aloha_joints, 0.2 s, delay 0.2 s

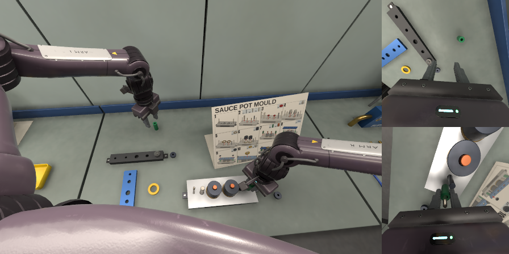R joints 87 44 -122 115 -58 -17 21, 356 -179 928, 0 0 -100, 70 72 0, 21. L joints 105 45 -125 93 -65 10 28, 510 275 1032, 0 0 -100, 95 -30 0, 44. Torso joints 881. Base. Camera 128 16 1582, 57 12 -81, 21 -98 0
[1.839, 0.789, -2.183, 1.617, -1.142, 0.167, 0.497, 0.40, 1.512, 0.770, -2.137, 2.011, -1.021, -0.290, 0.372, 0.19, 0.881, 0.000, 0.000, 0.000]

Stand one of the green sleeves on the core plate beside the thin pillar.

[1.839, 0.790, -2.183, 1.617, -1.142, 0.167, 0.497, 0.40, 1.513, 0.770, -2.137, 2.011, -1.021, -0.290, 0.372, 0.31, 0.881, 0.000, 0.000, 0.000]
